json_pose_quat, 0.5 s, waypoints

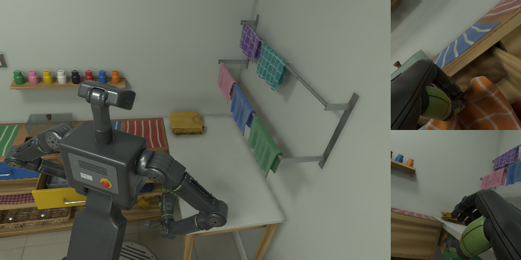R 235 -147 199, 72 57 -39, 50 -3 87, 37, tips 15 21 124, 21 73 125, 4 73 125, -13 73 122, -28 75 109. L 308 325 135, 44 21 -87, -78 -38 -49, 1, tips 14 -35 125, 19 -51 126, 4 -50 125, -13 -48 122, -28 -49 109. Base. Camera -687 -517 1383, 77 19 -60, 31 -95 10
{"right": {"position": [0.235, -0.147, 0.199], "rotation": [0.151, 0.485, 0.680, 0.529], "gripper": 0.037, "thumb": [0.015, 0.021, 0.124], "index": [0.021, 0.073, 0.125], "middle": [0.004, 0.073, 0.125], "ring": [-0.013, 0.073, 0.122], "little": [-0.028, 0.075, 0.109]}, "left": {"position": [0.308, 0.325, 0.135], "rotation": [0.216, -0.820, 0.513, -0.135], "gripper": 0.001, "thumb": [0.014, -0.035, 0.125], "index": [0.019, -0.051, 0.126], "middle": [0.004, -0.050, 0.125], "ring": [-0.013, -0.048, 0.122], "little": [-0.028, -0.049, 0.109]}, "base": [0.000, 0.000, 0.000]}

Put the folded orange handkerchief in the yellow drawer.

{"right": {"rotation": [0.150, 0.485, 0.680, 0.529], "ring": [-0.013, 0.074, 0.122], "little": [-0.028, 0.076, 0.109]}, "left": {"position": [0.345, 0.346, 0.089], "rotation": [0.194, -0.827, 0.513, -0.123], "gripper": 0.000, "thumb": [0.017, -0.059, 0.116], "index": [0.019, -0.037, 0.120], "middle": [0.005, -0.045, 0.122], "ring": [-0.013, -0.047, 0.122]}}
